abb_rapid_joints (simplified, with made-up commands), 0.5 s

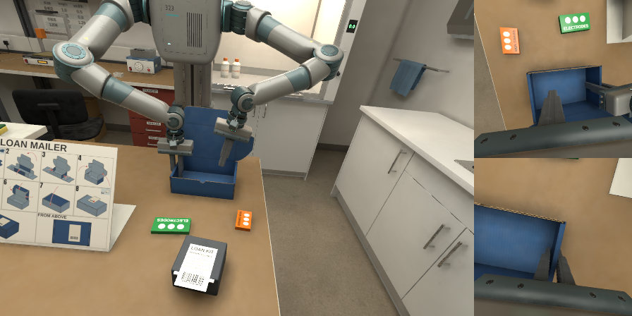R joints 68 10 -116 96 -117 65 98, 458 19 806, 0 0 -100, -1 -100 0, 14. L joints 71 49 -102 114 -109 60 68, 492 200 913, 0 -21 -98, -1 -98 21, 0. Torso joints 879. Base. Camera 1227 206 1388, -85 6 -52, 1 100 9
T_ROB_R: MoveAbsJ [68.4,9.6,-116.2,95.6,-117.1,64.6,98.2], v10, fine, tool0;
T_ROB_R: g_MoveTo 14.3;
T_ROB_L: MoveAbsJ [70.6,49.0,-102.3,114.5,-109.4,60.0,68.3], v10, fine, tool0;
T_ROB_L: g_MoveTo 0.0;
Set_torso [879.4];
Set_base [0.0,0.0,0.0];

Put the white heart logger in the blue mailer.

T_ROB_R: MoveAbsJ [67.9,9.8,-115.6,95.6,-117.3,65.1,100.9], v10, fine, tool0;
T_ROB_R: g_MoveTo 36.3;
T_ROB_L: MoveAbsJ [74.1,37.0,-103.8,100.7,-102.3,63.0,40.3], v150, fine, tool0;
T_ROB_L: g_MoveTo 2.0;
Set_base [0.2,0.0,0.0];
